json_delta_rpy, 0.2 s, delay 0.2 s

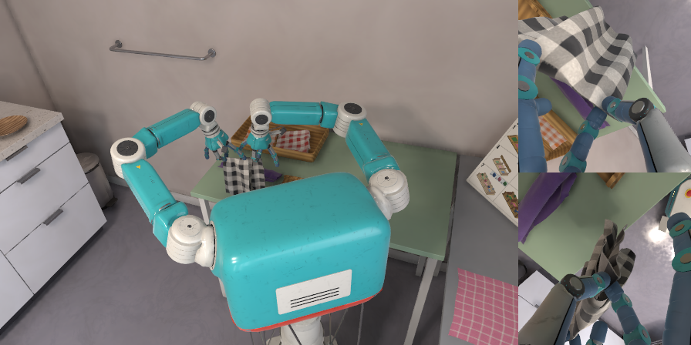R 471 -2 248, 21 8 -97, -76 64 -12, 0, tips 0 -2 122, 75 0 122, 0 8 123, -75 0 122. L 510 112 250, 9 -23 -97, -83 52 -20, 0, tips 0 6 123, 75 0 122, 0 -6 123, -76 0 122. Base. Camera -661 198 1095, 77 -13 -62, -24 -97 -9

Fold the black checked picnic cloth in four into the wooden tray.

{"right": {"position": {"x": -0.5, "y": 0.2, "z": 0.2}}, "left": {"position": {"x": -0.5, "y": 0.2, "z": 0.2}}, "base": {"forward": 6.4, "left": -5.1, "turn_left": 6.0}}
